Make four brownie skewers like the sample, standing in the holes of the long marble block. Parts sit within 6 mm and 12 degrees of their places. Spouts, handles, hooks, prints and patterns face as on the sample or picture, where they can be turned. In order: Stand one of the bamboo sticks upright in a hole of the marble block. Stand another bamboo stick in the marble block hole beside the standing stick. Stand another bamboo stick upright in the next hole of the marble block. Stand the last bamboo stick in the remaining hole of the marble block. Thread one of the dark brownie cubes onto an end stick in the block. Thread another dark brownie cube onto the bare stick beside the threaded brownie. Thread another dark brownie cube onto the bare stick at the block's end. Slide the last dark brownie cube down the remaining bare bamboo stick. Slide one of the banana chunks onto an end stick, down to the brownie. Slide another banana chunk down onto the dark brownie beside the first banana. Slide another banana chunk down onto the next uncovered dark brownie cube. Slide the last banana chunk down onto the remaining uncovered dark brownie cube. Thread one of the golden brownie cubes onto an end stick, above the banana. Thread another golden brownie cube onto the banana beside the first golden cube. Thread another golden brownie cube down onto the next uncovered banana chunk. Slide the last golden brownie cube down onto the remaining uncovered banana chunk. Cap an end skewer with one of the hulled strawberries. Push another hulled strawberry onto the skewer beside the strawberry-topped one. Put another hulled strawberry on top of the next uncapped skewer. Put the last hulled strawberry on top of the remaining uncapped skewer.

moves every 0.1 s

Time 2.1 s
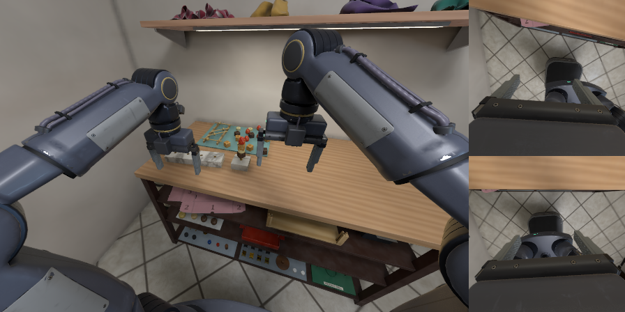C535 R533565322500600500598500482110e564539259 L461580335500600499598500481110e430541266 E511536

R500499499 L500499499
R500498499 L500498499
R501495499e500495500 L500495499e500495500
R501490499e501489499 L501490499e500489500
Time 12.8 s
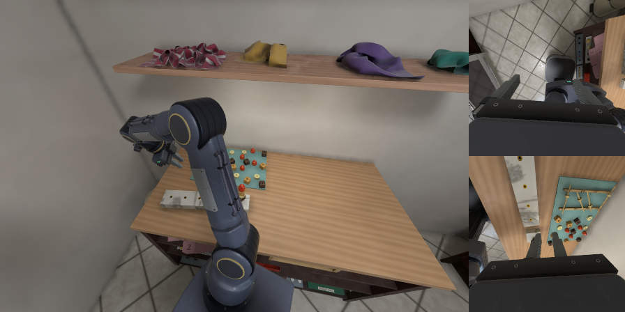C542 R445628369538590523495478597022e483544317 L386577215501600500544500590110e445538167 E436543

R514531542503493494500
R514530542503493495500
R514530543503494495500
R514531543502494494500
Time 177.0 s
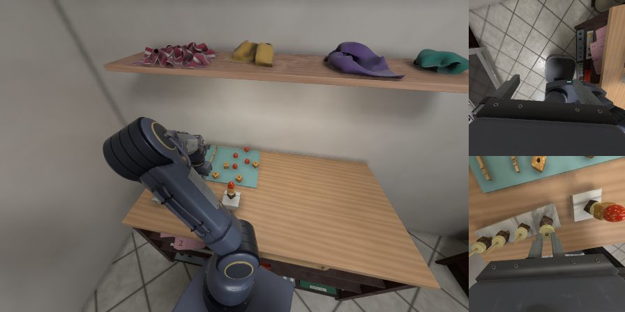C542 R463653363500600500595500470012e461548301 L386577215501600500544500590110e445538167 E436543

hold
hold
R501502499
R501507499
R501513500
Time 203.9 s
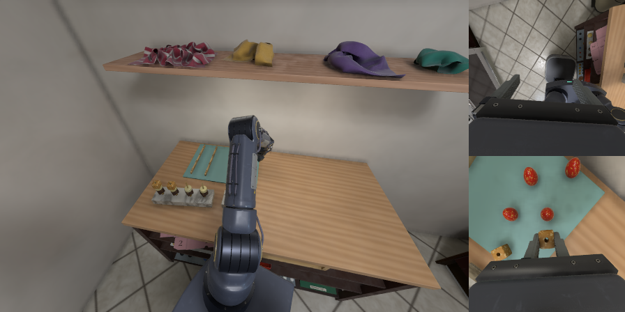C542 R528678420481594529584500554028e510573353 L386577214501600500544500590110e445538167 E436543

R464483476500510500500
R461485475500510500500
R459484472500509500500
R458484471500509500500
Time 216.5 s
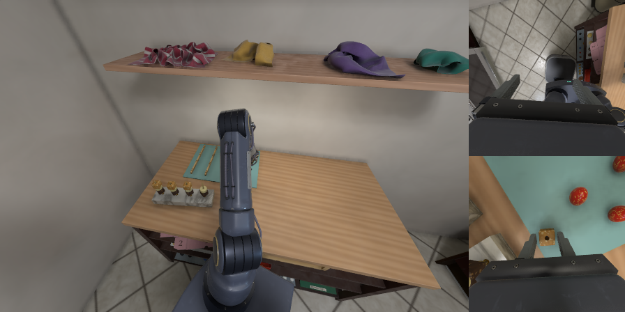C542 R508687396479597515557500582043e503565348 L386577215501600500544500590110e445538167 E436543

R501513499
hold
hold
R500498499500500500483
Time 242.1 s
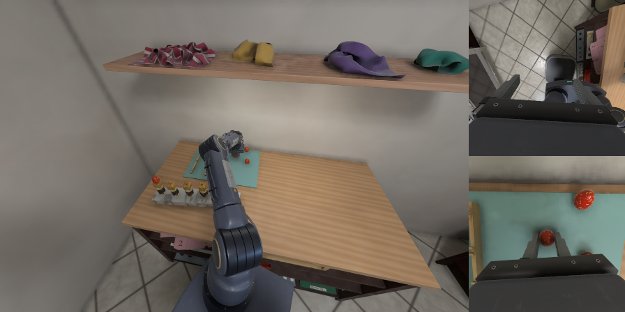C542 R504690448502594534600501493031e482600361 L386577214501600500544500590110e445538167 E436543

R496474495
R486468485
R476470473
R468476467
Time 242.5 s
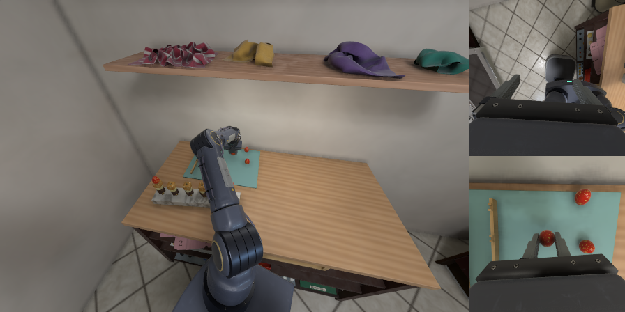C542 R498679442502594534600501493031e476588355 L386577214501600500544500590110e445538167 E436543

R465481464
R465484463500499499500e472472470
R465485463
R465484463
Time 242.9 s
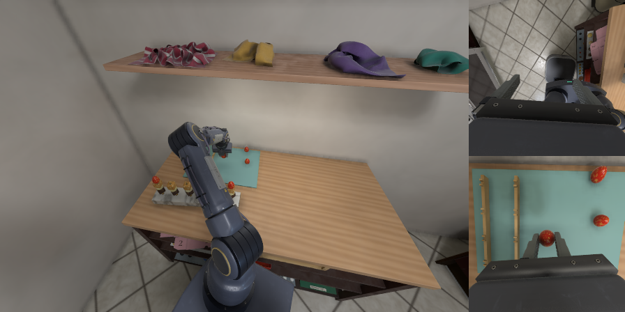C542 R485672429502594534600500494031e465575342 L386577214501600500544500590110e445538167 E436543

R465484463
R464484462
R464484462e479483463
R464484462e479486462
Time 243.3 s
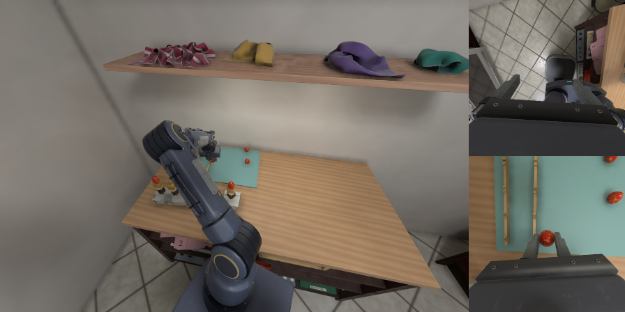C542 R470666413502594535600500494031e457565327 L386577214501600500544500590110e445538167 E436543

R464485463e480489462
R465485464e482491461
R465485463e484493459
R464485463500499500500e485494458
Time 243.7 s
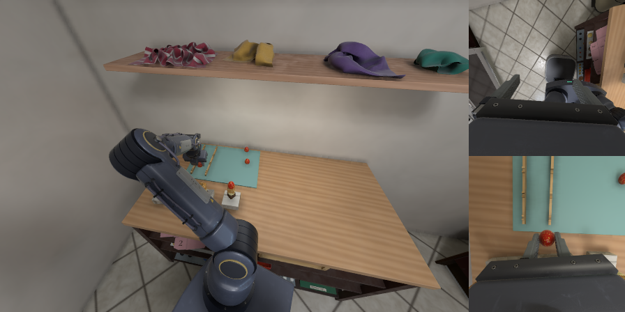C542 R452658395502594534600500494031e449560310 L386577214501600500544500590110e445538167 E436543

R464484463e487496459
R465484463e488499458
R466485464e489502459
R465485464e491503460
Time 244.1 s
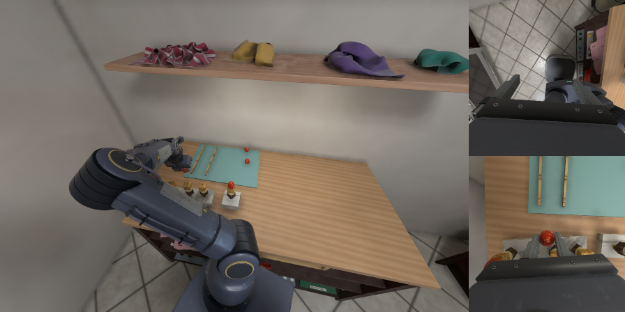C542 R439653382502594535600500495031e444559291 L386577215501600500544500590110e445538167 E436543

R466486465e493503463
R472488471e496504471
R480491479499499500500e497503479
R490495489
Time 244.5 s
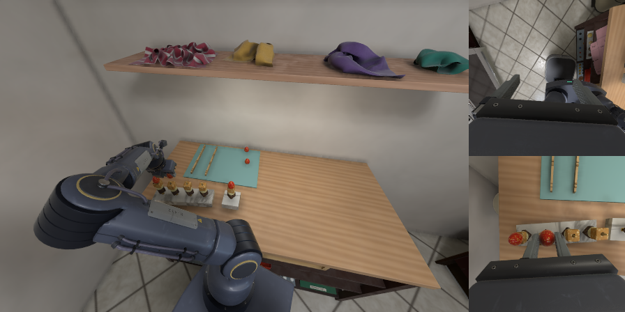C542 R425647368502594534600500495031e442561278 L386577215501600500544500590110e445538167 E436543

hold
R501500500
hold
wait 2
R502500500
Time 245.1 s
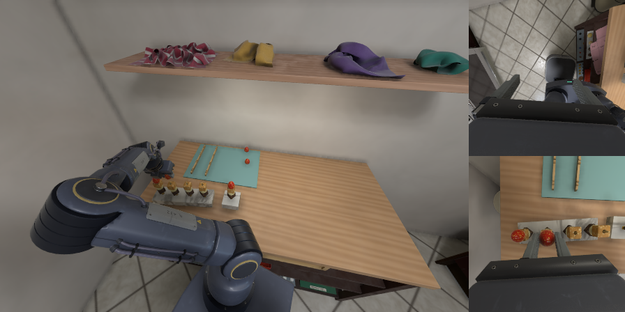C542 R424647367502594534600500496031e442561277 L386577215501600500544500590110e445538167 E436543

hold
hold
R501500500
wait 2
R499508498
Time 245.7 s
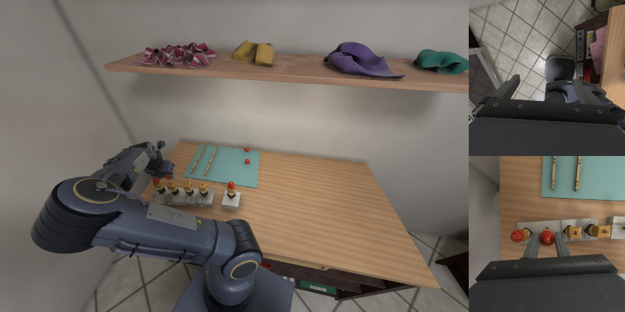C542 R424647367502594534600500496031e442561278 L386577215501600500544500590110e445538167 E436543

R497516496
R497516496
R499511498
R501509500
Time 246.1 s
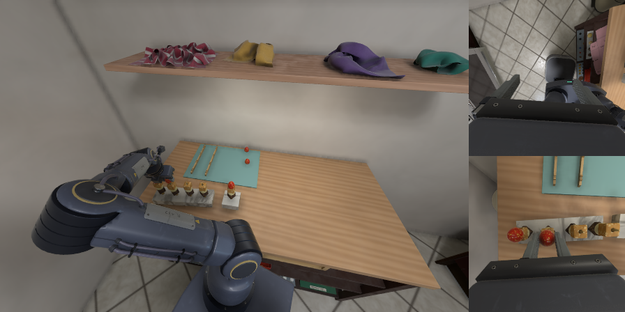C542 R423653366502594534600500496031e440563278 L386577215501600500544500590110e445538167 E436543

R502509501
R504509503
R506510505
R506510505
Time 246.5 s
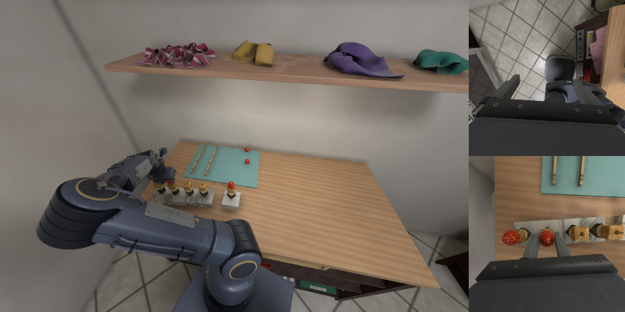C542 R423657367502594534600500496031e439564280 L386577215501600500544500590110e445538167 E436543

R504508504
R502505501
R500502498
R500501497
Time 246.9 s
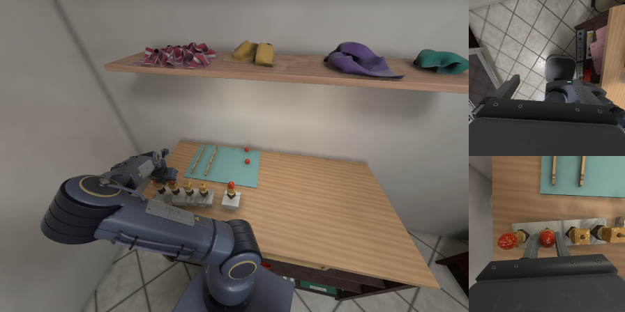C542 R424659368502594534600500496031e439565282 L386577215501600500544500590110e445538167 E436543

hold
hold
hold
R501499500
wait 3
R501500500500500500511
hold
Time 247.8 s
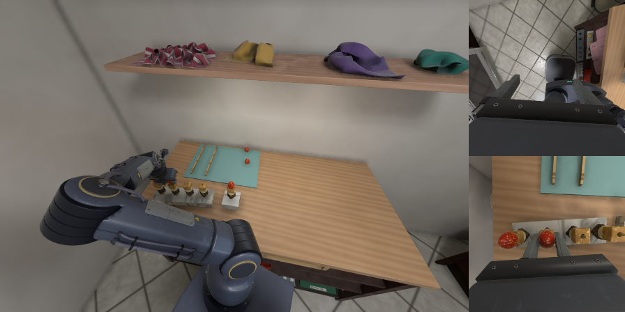C542 R424659367502594534600500496031e439565281 L386577215501600500544500590110e445538167 E436543

hold
hold
hold
hold
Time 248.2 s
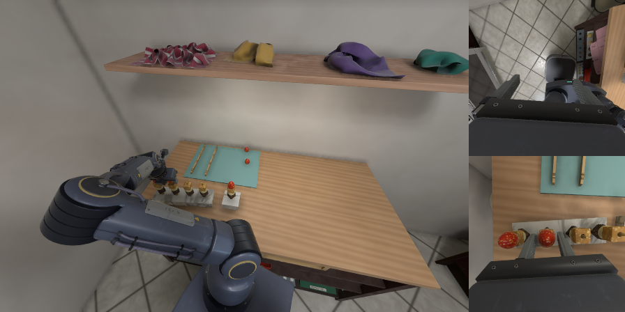C542 R424659367502594534600500496042e439565281 L386577215501600500544500590110e445538167 E436543

R501497500
R501491499
R501489499
R501492499
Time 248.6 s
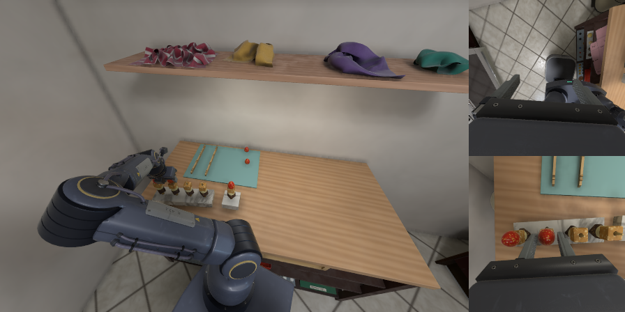C542 R424656367502594534600500496042e440564280 L386577215501600500544500590110e445538167 E436543

hold
hold
R501500500500500500488
hold
hold
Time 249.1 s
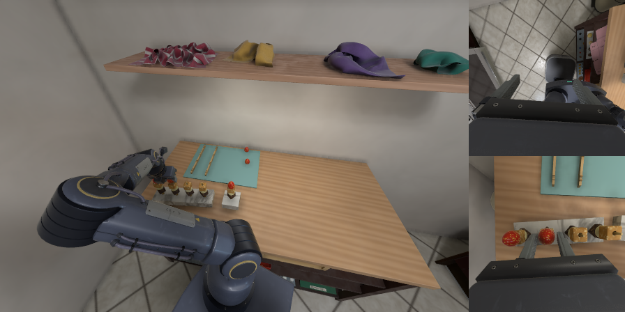C542 R424656367502594534600500496034e440563280 L386577215501600500544500590110e445538167 E436543

hold
R502501500
R501506500
R501509500
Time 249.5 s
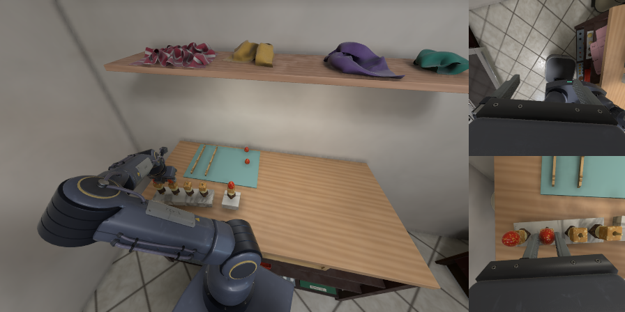C542 R424656367502594534600500496031e440564281 L386577215501600500544500590110e445538167 E436543

R501510500
R501508500
hold
hold
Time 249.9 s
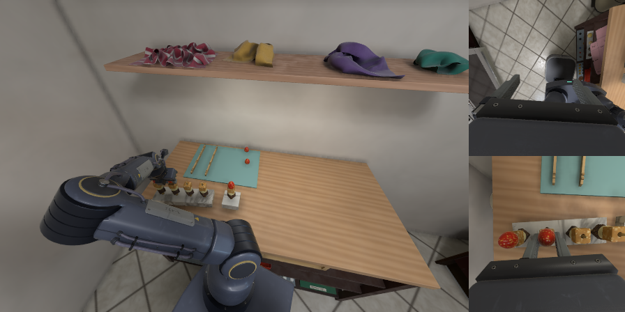C542 R424659367502594534600500496031e439565281 L386577215501600500544500590110e445538167 E436543

hold
R502501499500500501511
hold
R501501499
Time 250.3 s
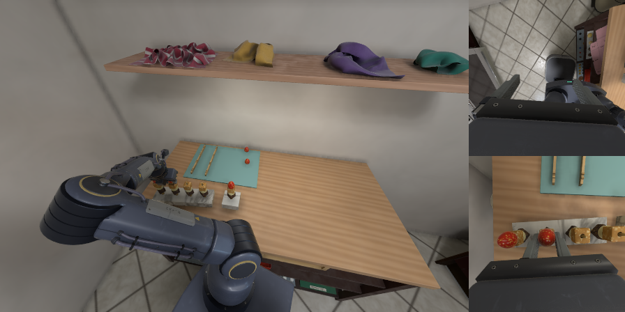C542 R424659367501594534600500496031e439564281 L386577215501600500544500590110e445538167 E436543

hold
hold
hold
R501496500
R500489501
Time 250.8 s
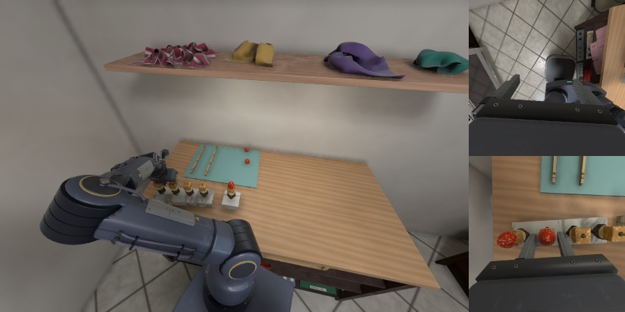C542 R424659367501594534600500496042e439564281 L386577215501600500544500590110e445538167 E436543

R500486501
R501490500
hold
R501500500
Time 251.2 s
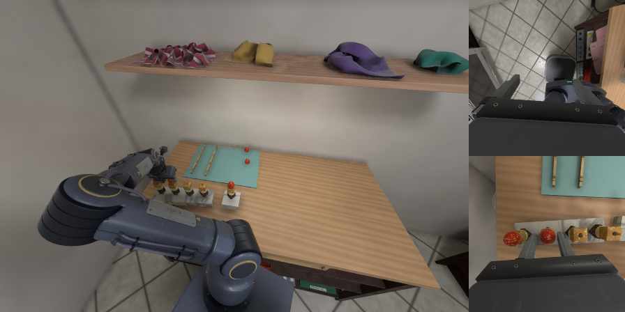C542 R424655367501594534600501496042e441563281 L386577215501600500544500590110e445538167 E436543

R501500500500500499488
hold
R501500500500500500500
hold
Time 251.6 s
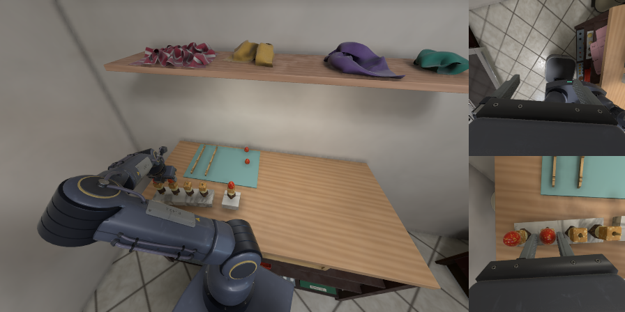C542 R424655367502594534600500496032e440563280 L386577215501600500544500590110e445538167 E436543

hold
hold
R501501500
R501506499
R502510499
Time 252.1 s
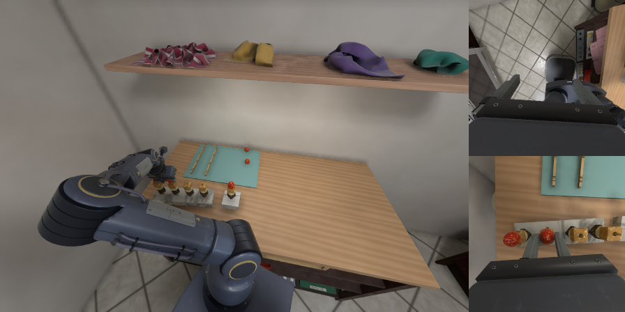C542 R423656367501594534600500496031e440563281 L386577215501600500544500590110e445538167 E436543

R502511499
R502508499
R501505499
hold
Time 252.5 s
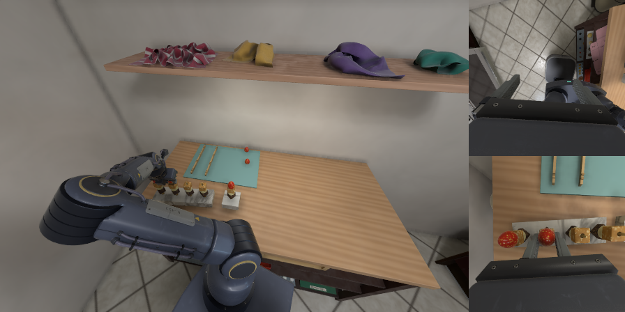C542 R424659367502594534600500496031e439564281 L386577215501600500544500590110e445538167 E436543

hold
R501499500
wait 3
R501499500500500500511
hold
hold
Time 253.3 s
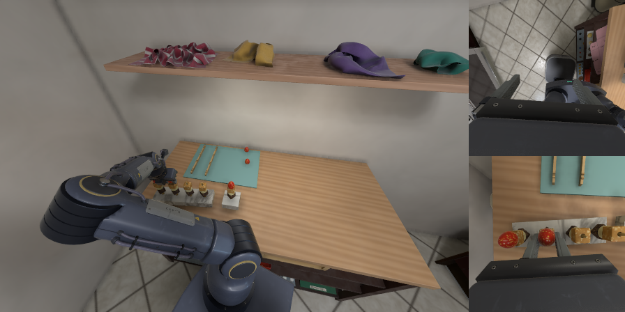C542 R424659367502594534600500496031e439564281 L386577215501600500544500590110e445538167 E436543

hold
hold
hold
hold
R501496499
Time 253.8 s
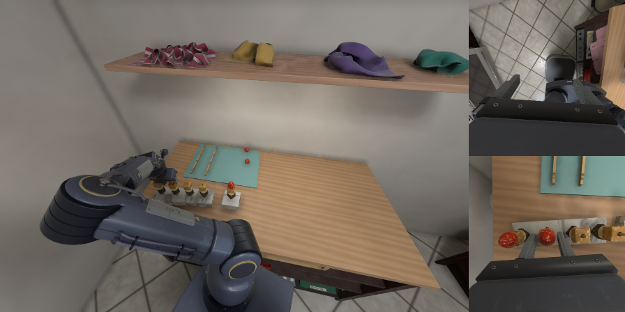C542 R424659367502594534600500496042e439564281 L386577215501600500544500590110e445538167 E436543

R501489500500500501488
R501488500
R501494500500500500500
R501499500
